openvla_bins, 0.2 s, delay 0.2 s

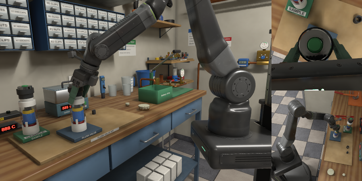R -229 29 725, -42 86 29, 25 -19 95, 72. Base. Camera 321, -3 -98 -19

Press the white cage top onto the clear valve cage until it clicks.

138 107 122 128 128 128 167 128 128 128
